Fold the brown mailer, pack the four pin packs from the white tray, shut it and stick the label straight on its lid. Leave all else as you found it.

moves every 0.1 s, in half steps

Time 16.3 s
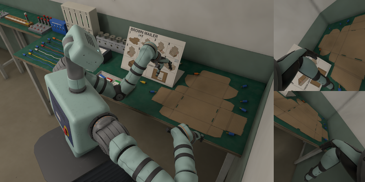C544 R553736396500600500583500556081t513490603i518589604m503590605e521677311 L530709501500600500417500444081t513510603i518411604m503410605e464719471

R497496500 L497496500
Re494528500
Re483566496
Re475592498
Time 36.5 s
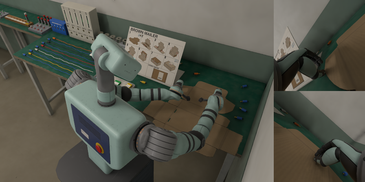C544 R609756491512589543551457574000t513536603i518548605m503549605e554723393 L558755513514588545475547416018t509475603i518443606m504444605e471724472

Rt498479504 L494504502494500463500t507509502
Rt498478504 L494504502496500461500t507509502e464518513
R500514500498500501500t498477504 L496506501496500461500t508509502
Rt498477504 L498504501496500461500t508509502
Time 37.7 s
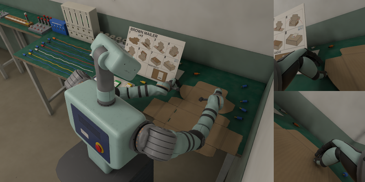C544 R609756492512589543552457574003t512533603i518548605m503549605e554722393 L556755515558580514489525404025t511481604i518443606m504444605e454730480

L507484499484512485500t512505501
Rt500472503 L507476496490514474500t512504501m500499500
L512472492491516471500t512503501
L518472490491516471500t511502501
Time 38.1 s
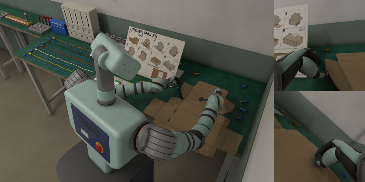C544 R609756492512589543552457574003t512532603i518548605m503549605e554722393 L557750514572569501482520404026t516482605i518443606m504443605e449729484

Rt501471503 L524474487492514475500t509502500
L527480485494512481500t505500500
L524490485498506489500
L519500486t502499500
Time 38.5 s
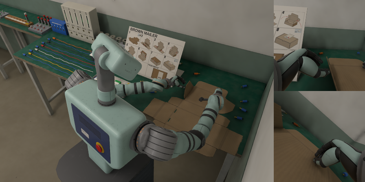C544 R609756492512589543552457574004t513532603i518548605m503549605e554722393 L562747511579561494478519404026t521482605i518443606m504443605e449729485

L513518491t500499500e513502494
L508532493t499499500
L505536496t497499500
L506532495t496499499
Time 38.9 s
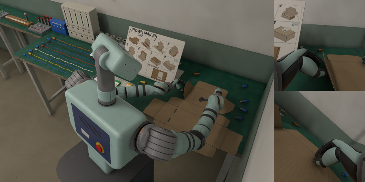C544 R609756492512589543552457574004t513532603i518548605m503549605e554723393 L564754510580560494478519404023t518479605i518443606m504443605e451730482

L505518496t495499499
L502504499t496500499
Rt499471503 Lt496500500
hold
